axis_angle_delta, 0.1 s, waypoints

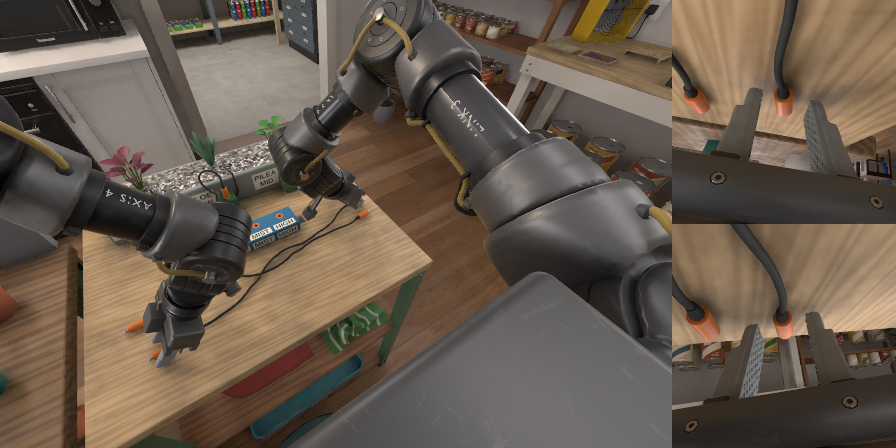R 564 -361 19, 23 -59 -77, 94 35 0, 35. L 416 136 17, 2 61 -80, -100 3 0, 35. Base. Camera 118 -41 530, 57 -34 -75, -52 -86 0

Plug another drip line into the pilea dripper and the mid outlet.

right position: 0.0 0.0 0.0; rotation: 0.27 -0.64 0.71 0.5; gripper: 0.0
left position: 0.0 0.0 0.0; rotation: 0.14 -0.37 0.92 0.6; gripper: 0.0
base: 0.0 0.0 0.0
